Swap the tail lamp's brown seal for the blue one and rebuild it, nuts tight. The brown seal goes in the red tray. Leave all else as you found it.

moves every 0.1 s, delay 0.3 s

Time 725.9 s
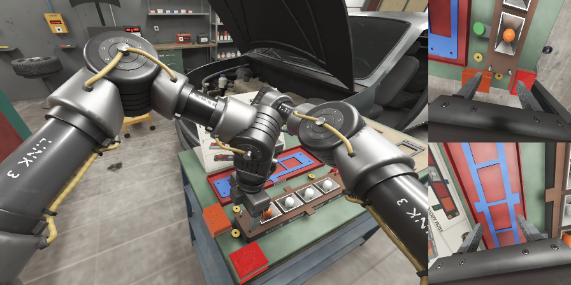C536 R549624384500600500541500409075e556546320 L522617324500600500540500409074e466521325

hold
hold
hold
hold
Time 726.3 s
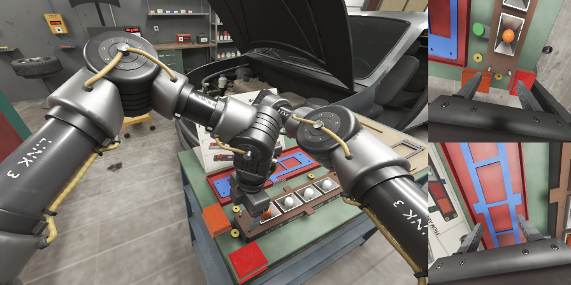C536 R549626384500600500541500409075e555548320 L521617324500600500540500409074e465521325

R501508500500500500521
R501516499
R501525499
R501526500
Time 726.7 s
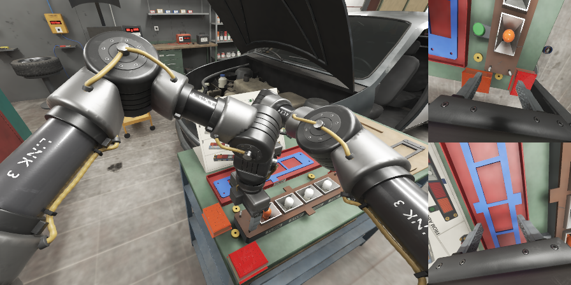C536 R549626384500600500541500409075e555548320 L521617324500600500540500409074e465521325

R500522500
R500516500
R500508500
hold
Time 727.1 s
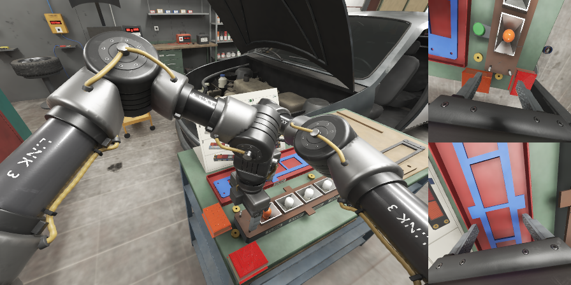C536 R549634384500600500541500409096e556553320 L521617324500600500540500409074e465521325

hold
hold
R500500500500500500460
R500500500500500500460
R500500500500500500460
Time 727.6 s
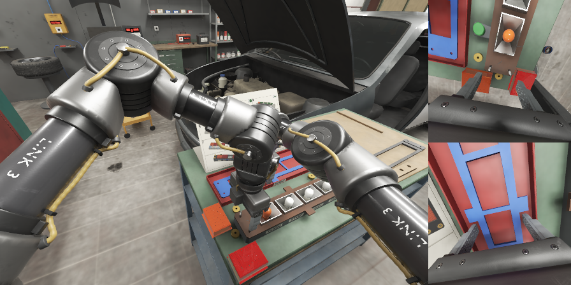C536 R549637384500600500541500409096e556556321 L522617324500600500540500409074e465521325

R500500500500500500490
R500500500500500500490
R500500500500500500490
hold
hold
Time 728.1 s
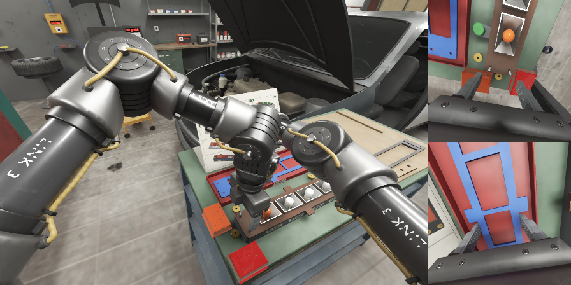C536 R549637384500600500541500409083e555556320 L522617324500600500540500409074e465521325

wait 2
R500492500 L501499500
R500484499 L502499501
R500471500 L503499501
R501463499 L504500501
R509454500 L504500501
R519453499 L503500501
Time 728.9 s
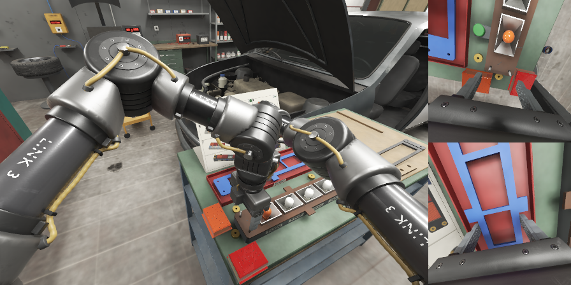C536 R549634384500600500541500409083e556554320 L522617324500600500540500409074e466521325

R532461500 L503500502
R541474500 L504500502
R547484500 L509501504
R547489501 L515502506
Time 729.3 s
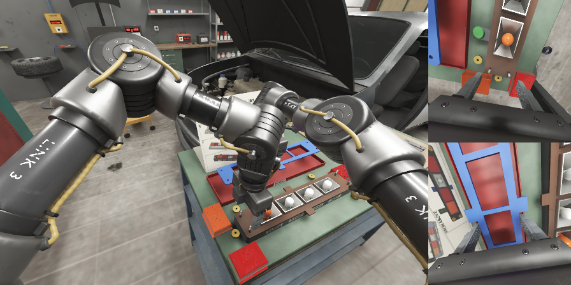C536 R554618384500600500541500409083e558543320 L523617325500600500540500409074e467521325

R541491500 L524503511
R531494500 L529504513
R517495500500500499500 L528505513
L521505509
